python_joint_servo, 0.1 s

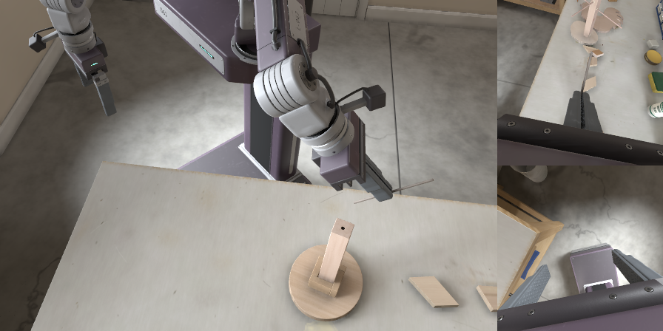R joints -32 39 82 0 59 32, 432 49 106, 0 0 -100, 0 -100 0, 110. L joints 55 38 65 -41 73 91, 203 682 247, -45 45 -77, 71 71 0, 2. Torso joints 684. Camera 627 891 861, -37 -49 -79, -80 60 0
right.servo_j([-0.565, 0.689, 1.430, -0.001, 1.023, 0.565])
right.gripper.move(0.110)
left.servo_j([0.966, 0.663, 1.141, -0.715, 1.272, 1.586])
left.gripper.move(0.002)
torso.move(0.684)

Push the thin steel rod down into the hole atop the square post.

right.servo_j([-0.565, 0.691, 1.428, 0.000, 1.024, 0.564])
left.servo_j([0.861, 0.823, 0.836, -0.853, 1.455, 1.585])
left.gripper.move(0.000)
